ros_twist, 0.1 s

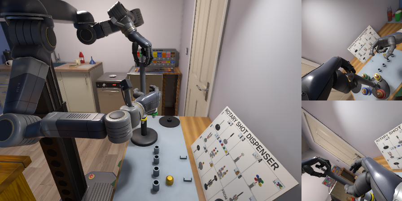R 440 -176 355, -28 96 2, 96 28 -1, 44, tips 15 17 124, 24 77 126, 6 76 125, -10 40 66, -21 39 59. L 421 -34 431, -1 0 -100, -97 26 1, 19, tips 15 -29 124, 24 -62 125, 6 -64 125, -10 -40 61, -21 -40 55. Base. Camera 485 -734 565, -3 91 -42, 100 4 0

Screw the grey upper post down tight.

right_twist: {linear: {x: 0.000, y: 0.000, z: 0.000}, angular: {x: 0.00, y: 0.00, z: 0.00}}
right_gripper: {position: 0.044}
right_thumb: {thumb_x: 0.000, thumb_y: 0.000, thumb_z: 0.000}
right_index: {index_x: 0.000, index_y: 0.000, index_z: 0.000}
right_middle: {middle_x: 0.000, middle_y: 0.000, middle_z: 0.000}
right_ring: {ring_x: 0.000, ring_y: 0.000, ring_z: 0.000}
right_little: {little_x: 0.000, little_y: 0.000, little_z: 0.000}
left_twist: {linear: {x: 0.000, y: 0.000, z: 0.000}, angular: {x: -0.01, y: 0.02, z: -1.80}}
left_gripper: {position: 0.004}
left_thumb: {thumb_x: 0.000, thumb_y: 0.000, thumb_z: 0.000}
left_index: {index_x: 0.000, index_y: 0.000, index_z: 0.000}
left_middle: {middle_x: 0.000, middle_y: 0.000, middle_z: 0.000}
left_ring: {ring_x: 0.000, ring_y: 0.000, ring_z: 0.000}
left_little: {little_x: 0.000, little_y: 0.000, little_z: 0.000}
cmd_vel: {linear: {x: 0.000, y: 0.000}, angular: {z: 0.00}}
